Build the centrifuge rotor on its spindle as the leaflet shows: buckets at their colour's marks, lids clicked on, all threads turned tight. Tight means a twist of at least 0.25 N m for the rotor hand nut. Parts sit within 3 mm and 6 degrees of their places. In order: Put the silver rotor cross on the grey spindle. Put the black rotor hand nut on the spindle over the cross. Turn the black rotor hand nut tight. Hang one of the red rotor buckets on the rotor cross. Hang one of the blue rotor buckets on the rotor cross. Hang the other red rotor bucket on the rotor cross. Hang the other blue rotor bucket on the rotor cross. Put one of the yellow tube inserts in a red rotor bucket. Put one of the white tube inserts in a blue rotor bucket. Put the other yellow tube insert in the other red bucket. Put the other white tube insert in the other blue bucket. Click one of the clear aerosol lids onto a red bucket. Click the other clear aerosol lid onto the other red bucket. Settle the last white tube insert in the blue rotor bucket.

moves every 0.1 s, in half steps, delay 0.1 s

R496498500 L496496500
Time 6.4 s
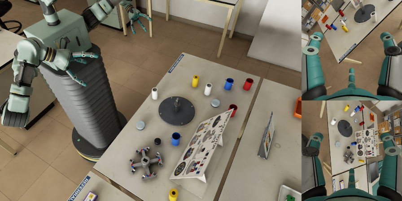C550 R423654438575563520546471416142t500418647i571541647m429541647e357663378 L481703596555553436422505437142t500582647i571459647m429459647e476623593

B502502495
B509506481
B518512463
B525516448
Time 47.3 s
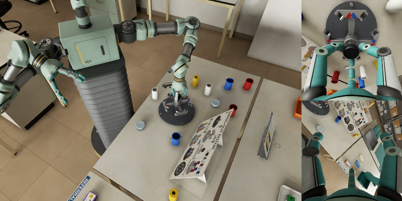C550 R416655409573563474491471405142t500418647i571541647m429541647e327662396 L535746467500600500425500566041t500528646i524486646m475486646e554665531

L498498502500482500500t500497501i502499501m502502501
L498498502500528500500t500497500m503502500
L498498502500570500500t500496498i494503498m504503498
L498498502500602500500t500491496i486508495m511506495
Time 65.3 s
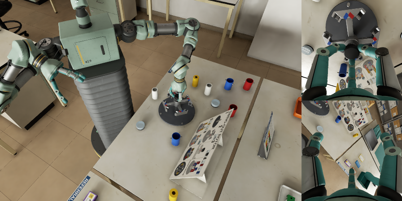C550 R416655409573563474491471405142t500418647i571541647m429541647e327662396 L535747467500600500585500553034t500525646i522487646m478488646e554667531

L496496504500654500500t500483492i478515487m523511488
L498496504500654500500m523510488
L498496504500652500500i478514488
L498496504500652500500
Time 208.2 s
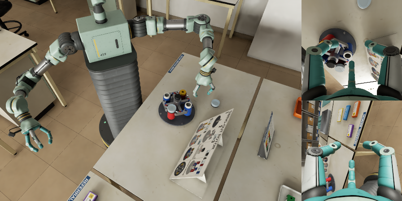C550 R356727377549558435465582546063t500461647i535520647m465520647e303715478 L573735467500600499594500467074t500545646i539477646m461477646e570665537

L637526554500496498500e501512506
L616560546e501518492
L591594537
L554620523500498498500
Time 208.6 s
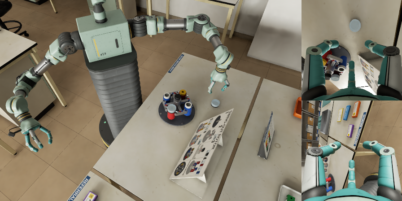C550 R356727377549558435465582546063t500461647i535520647m465520647e303715478 L598742476499600500595501469074t500545646i539477646m461477646e571668539

L527630513
L508620505
L500600502
L498570502
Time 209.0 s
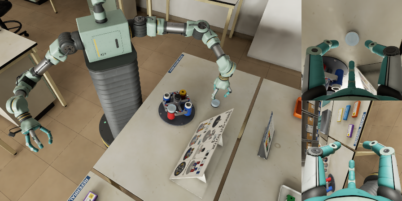C550 R356728377549558435465582546063t500461647i535520647m465520647e303715478 L603760478500600501595501470074t500545646i539477646m461477646e570674535

L498542502
L498520502
hold
hold
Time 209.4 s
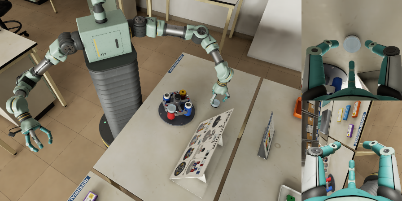C550 R356727377549558435465582546063t500461647i535520647m465520647e303715478 L603770478500600500595500470074t500545646i539477646m461477646e569679532

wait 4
L498496502
hold
hold
L498504502
L498512502500498500500
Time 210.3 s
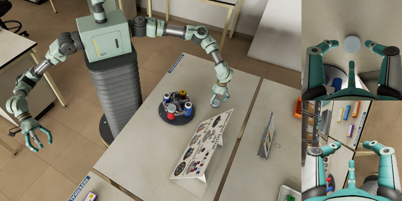C550 R356727377549558435465582546063t500461647i535520647m465520647e303715478 L603770478500600500595500470074t500545646i539477646m461477646e569679532

L498526502
L500536500
L500540500
L498538500
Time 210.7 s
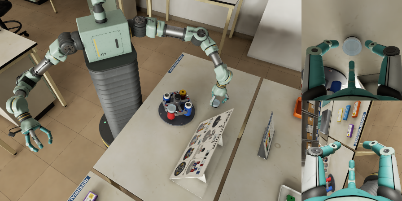C550 R356727377549558435465582546063t500461647i535520647m465520647e303715478 L603775478500600500596500471074t500545646i539477646m461477646e569681530

L498528502
L498518502
hold
hold
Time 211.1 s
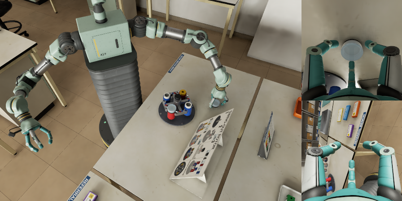C550 R356727377549558435465582546063t500461647i535520647m465520647e303715478 L603780478500600500596500471074t500545646i539477646m461477646e568685528

hold
Lt500496500i497502500m503502500
Lt500488500i490506500m510506500
Li490506500m510506500
Lt500488500i490506500m510506500
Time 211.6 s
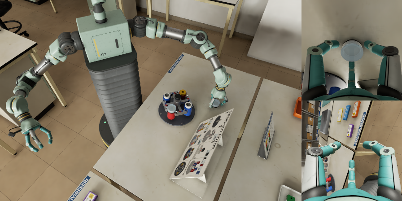C550 R356727377549558435465582546063t500461647i535520647m465520647e303715478 L603780478500600500596500471066t500540646i536479646m464479646e568685528

Lt500496499i495503499m505503499
Lt500485495i481511492m519511492
Lt500472487i466520480m534520480
Lt500465481i458524470m542524470
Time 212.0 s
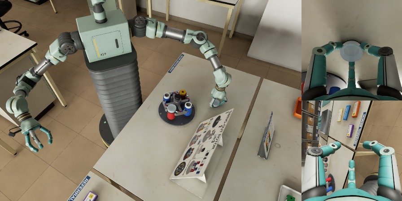C550 R356727377549558435465582546063t500461647i535520647m465520647e303715478 L603780478500600500596500471050t500532646i529483646m471483646e568685528

Lt500466482i459523472m541524472
hold
Li459524472
hold
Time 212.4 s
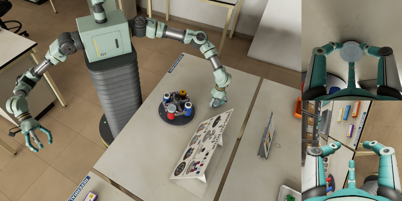C550 R356727377549558435465582546063t500461647i535520647m465520647e303715478 L603780478500600500596500471047t500530645i528483645m472483645e568685528

hold
L498484502
L498466502500502500500
L500430500500508500500e509460515
L498400502500514500500
L496376502500522500500
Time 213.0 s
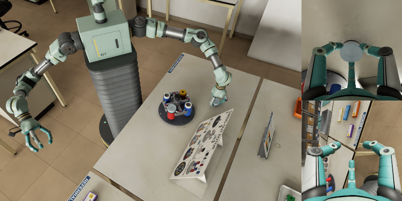C550 R356727377549558435465582546063t500461647i535520647m465520647e303715478 L603776478500600500595500470047t500530645i528483645m472483645e569682530

L490368503500530500500
L469374505500536500500
L443388506500540502500
L408422511500542502500
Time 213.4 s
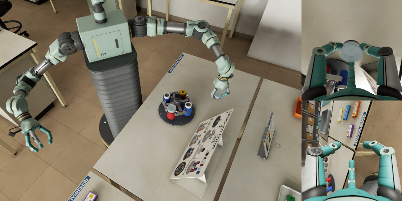C550 R356727377549558435465582546063t500461647i535520647m465520647e303715478 L601755478500600500590500456047t500530645i528483645m472483645e570673537

L384454513500544500500
L370480513500546500500
L366490513500546500500
L364494513500544502500e500496516
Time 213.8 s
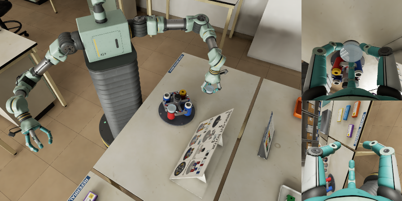C550 R356727377549558435465582546063t500461647i535520647m465520647e303715478 L585746480501600500576499435047t500530645i528483645m472483645e571670547

L362498514500542502500e501496506
L364498515500538502500e502494496
L372500515500532502500
L390502513500524502500
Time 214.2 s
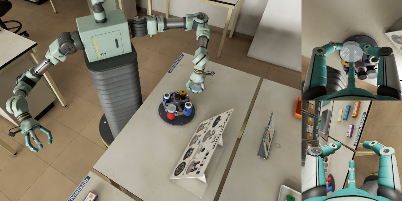C550 R356728377549558435465582546063t500461647i535520647m465520647e303715478 L562745482501600500558499418047t500530645i528483645m472483645e570669550

L413508509502516502500
L443514506
L469516505
hold
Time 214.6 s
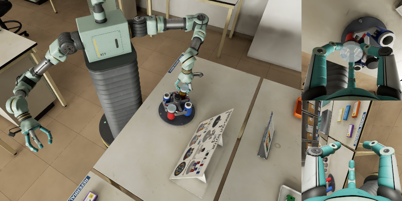C550 R356728377549558435465582546063t500461647i535520647m465520647e303715478 L546747483500600500548500412047t500530645i528483645m472483645e571669547

hold
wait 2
L500498502
hold
hold
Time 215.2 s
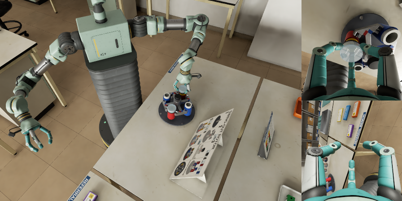C550 R356728377549558435465582546063t500461647i535520647m465520647e303715478 L545748483499600500548501412047t500530645i528483645m472483645e571670546

L502500502
hold
hold
L500498502
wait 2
L500500500502500502500
L504504498505500509500
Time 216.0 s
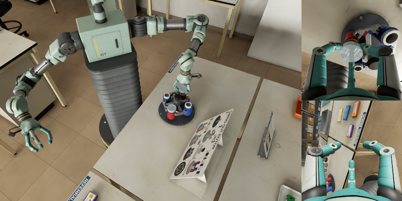C550 R356728377549558435465582546063t500461647i535520647m465520647e303715478 L545749483499600500548501412047t500530645i528483645m472483645e571670546

L506508499509500513500
L508510497510500517500
L506510497510500517500
L504510498508500517500
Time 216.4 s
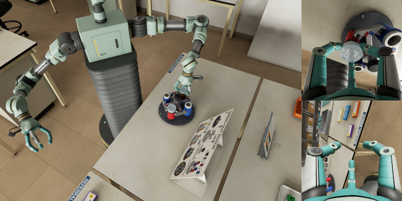C550 R356728377549558435465582546063t500461647i535520647m465520647e303715478 L546750483492600505547509412047t500530645i528483645m472483645e571670544

L500508500
L498506504
hold
L495502506498500498500
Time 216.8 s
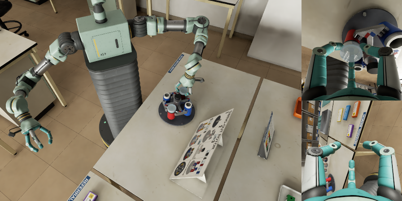C550 R356727377549558435465582546063t500461647i535520647m465520647e303715478 L546752483486599508547514413047t500530645i528483645m472483645e571671543

L495502506497500492500
L493502505493500485500
L493502505488500481500
L493502505486500479500t500468483i459523471
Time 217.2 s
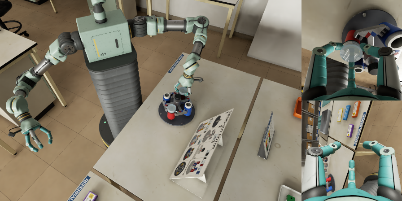C550 R356728377549558435465582546063t500461647i535520647m465520647e303715478 L545753483493600505547508412047t500530645i528484645m472483645e571671544

L493504505482500474500
L493502505481500470500
L493502505482500474500
L498500502
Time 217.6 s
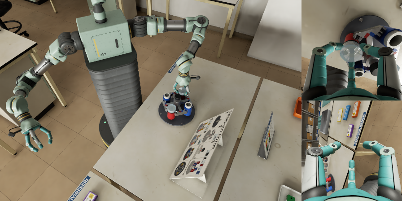C550 R356727377549558435465582546063t500461647i535520647m465520647e303715478 L545754484506600497547494412047t500530645i528483645m472483645e571672545

L502498500
L504498498500500500500
L504500498503500506500
L504502498507500511500
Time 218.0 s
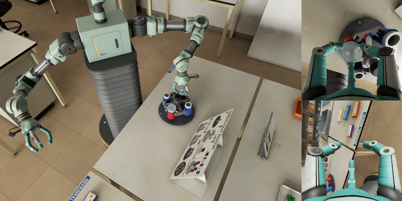C550 R356728377549558435465582546063t500461647i535520647m465520647e303715478 L545754483510599494547489412047t500530645i528483645m472483645e571672546

L504504498509500513500
L504506500509500515500
L502504500507500513500
hold
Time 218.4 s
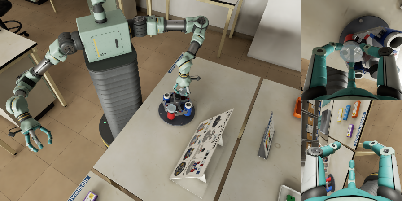C550 R356728377549558435465582546063t500461647i535520647m465520647e303715478 L546755483503600498548497412047t500530645i528483645m472483645e571672545

hold
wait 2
L498498504
L497500506
L497504506
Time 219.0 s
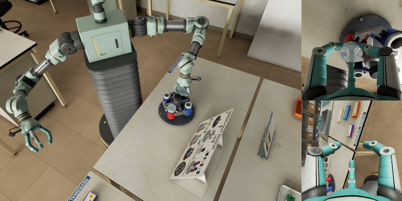C550 R356728377549558435465582546063t500461647i535520647m465520647e303715478 L546755483500600500548499412047t500530645i528483645m472483645e571672545

L498508504
L498510504
L498514504
L498516504
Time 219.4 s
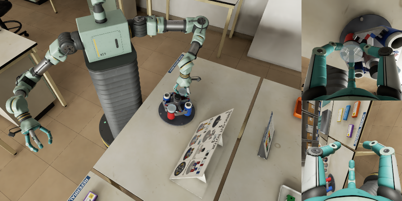C550 R356727377549558435465582546063t500461647i535520647m465520647e303715478 L545755483501600499548499412047t500530645i528483645m472483645e571672545

L498518504
Lt500467483i460524473
hold
hold
L497514506
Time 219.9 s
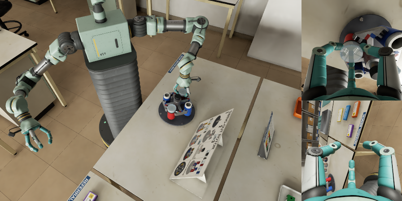C550 R355728377550558435465582546063t500461647i535520647m465520647e304715478 L545756483501600499548499412047t500531645i528484645m472484645e571672544

L497510506
L497506506
L497502506
L498500504
L498498504t500474488i468519482m532519482
L498496504t500491497i488507496m512507496
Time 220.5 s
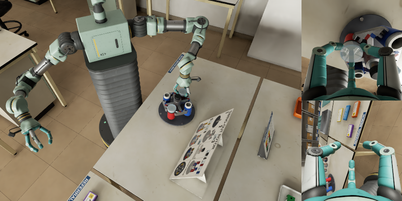C550 R356728376549558435465582546063t500461647i535520647m465520647e303715478 L545756483501600499548499412047t500531645i528484645m472484645e571672544

Lt500501500i500500501m500500501
Lt500502500i501499500m499499500
Lt500502500i502498500m498498500
Lt500503500i502498500m497498500
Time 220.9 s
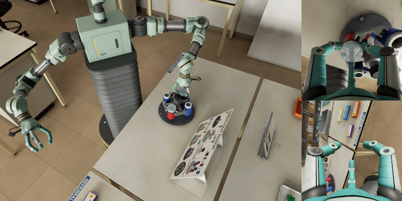C550 R356727377549558435465582546063t500461647i535520647m465520647e303715478 L545755483501600500548499412053t500534645i530483646m470483646e571672545

Lt500513500i511493500m489494500
Lt500514501i510494501m489494501
Lt500509501
hold
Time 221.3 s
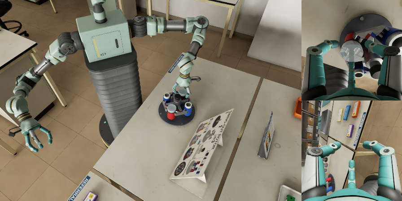C550 R356727377549558435465582546063t500461647i535520647m465520647e303715478 L545755483500600500548499412075t500547646i539477646m461477646e571672545

hold
hold
L500484502t500492500i496503500m504503500
L500462502500498500500t500490500m506504500
L500424502500486500500t500495500i496503500m504503500
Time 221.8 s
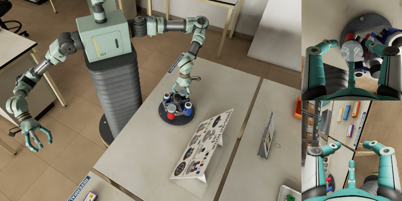C550 R356728377549558435465582546063t500461647i535520647m465520647e303715478 L545753483500600500548499412070t500541647i538478647m462478647e571672545

L502396496500470500500t500496500i495502500m505503500
L507396469500450500500i495502500m504502500e500462482
L514418439500436500500t500493499i492504498m509505498e499462446
L519450409502426500500t500499500i498501500m502501500
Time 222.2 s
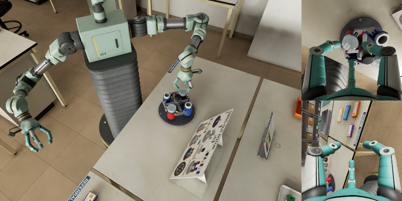C550 R356727377549557435465582546063t500461647i535520647m465520647e303715478 L546739481500600499563499423061t500538647i534480647m466481647e571668547

L524480396502422500500
L525502392500424500500
L524518396498428500500
L515542427498442500500
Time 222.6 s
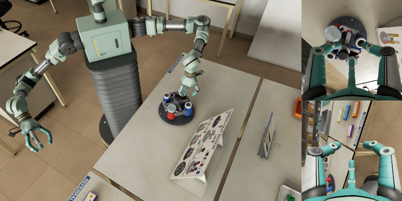C550 R356728376549558435465582546063t500461647i535520647m465520647e304715478 L550736464500600501590500457058t500537647i532481647m468482647e570664532

L508558461498460500500
L503556488498478500500
L502540500
hold
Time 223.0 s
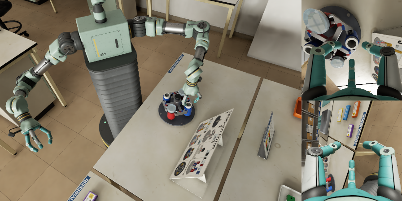C550 R356728377549558435465582546063t500461647i535520647m465520647e303715478 L551746456500600500598500479058t500537647i532481647m468481647e568667522

hold
L500500502500500500500
hold
hold
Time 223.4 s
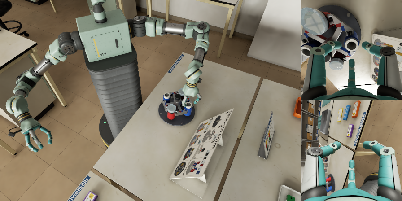C550 R356728377549558435465582546063t500461647i535520647m465520647e303715478 L551747456500600500598500479058t500537647i532481647m468481647e568668522

L500504502
L500510502
L502524502
L502534502
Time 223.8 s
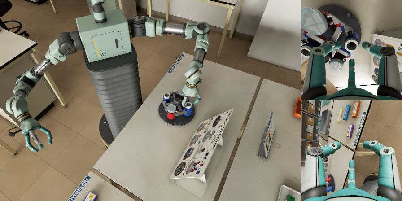C550 R356728377549558435465582546063t500461647i535520647m465520647e303715478 L551748456500600500598500479058t500537647i532481647m468481647e568668522

L502538502
L500534502e497508488
L500524502e497504488
L500514502e497506490
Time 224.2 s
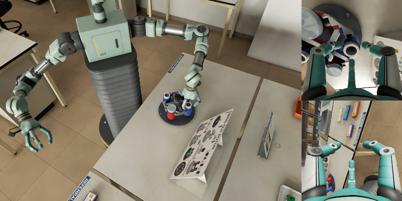C550 R356728377549558435465582546063t500461647i535520647m465520647e303715478 L552754456500600500598500479058t500537647i532481647m468481647e568671521

Le499502494
hold
hold
Lt500496500i496502500m504502500
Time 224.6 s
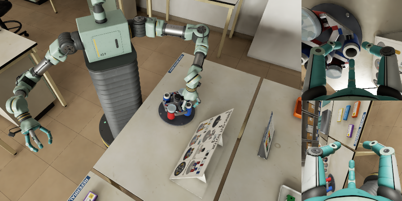C550 R356728377549558435465582546063t500461647i535520647m465520647e303715478 L552756456500600500598500479058t500537647i532481647m468481647e568671520

Lt500488500i490506500m511506500
Lt500488500i490506500m511506500
Lt500498499i497502499m503502499
Lt500496498i493504497m506504497
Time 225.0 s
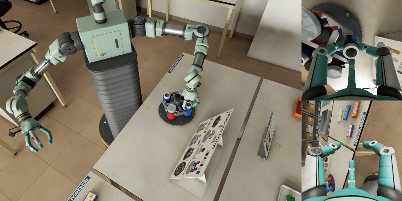C550 R356728377549558435465582546063t500461647i535520647m465520647e303715478 L551755456500600500598500479041t500528647i525485647m476486647e568670520

hold
Lt500494499i492505498m508504498
Lt500494498i492505497m508505497
Lt500493498i491506497m509505497
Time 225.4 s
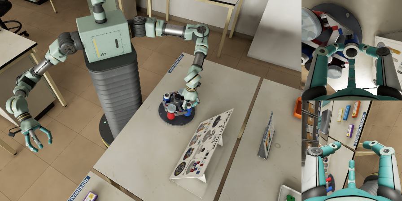C550 R356728377549558435465582546063t500461647i535520647m465520647e303715478 L551755456500600500598500479038t500527646i524486646m477487646e568670520

Lt500492497i489506496m510506496
Li488507496m511506496
Lt500491497i487507495m512507495
Lt500490497i486508495m513508495
Lt500489496i485508494m514508494
L502500504t500488496i484509493m515509493
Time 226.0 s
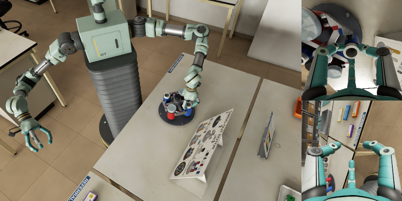C550 R356728377549558435465582546063t500461647i535520647m465520647e303715478 L551755456500600500598500479036t500526646i523486646m478487646e568670520

Lt500488495i483510492m516509492
L503500506t500487495i482510492m517510492
L503500506t500486494i481511491m518511491
Lt500485494i480512490m519511490
Lt500493497i490506496m510506496
Lt500501500i500500501m501500500
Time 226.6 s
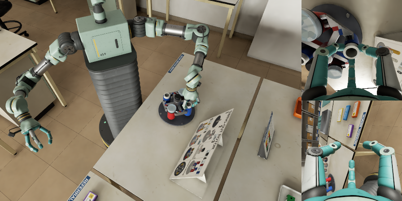C550 R355728376549558435465582546063t500461647i535520647m465520647e303715478 L552755457500600500598500479036t500525646i523486646m477487646e568671521

Lt500502500i501499500m499499500
Lt500502500i502499500m498499500
Lt500503500i503498499m497498500
Lt500508500i507496499m492496500
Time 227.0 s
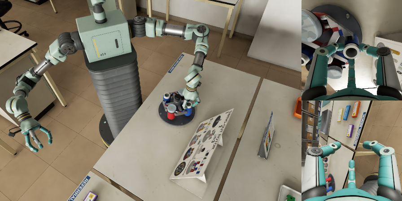C550 R356728377549558435465582546063t500461647i535520647m465520647e303715478 L552755457500600500598500479041t500528646i525485646m476486646e568671521

Li507496500m491495500
Lt500506501m492496501
L500496502m497498501
Lm500500501
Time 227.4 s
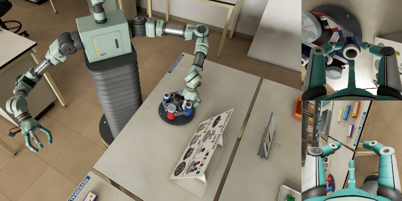C550 R356728376549558435465582546063t500461647i535520647m465520647e303715478 L552756457500600500598500479057t500536646i531481646m468481646e568671521

hold
hold
L500488502
L500476502
L500462502
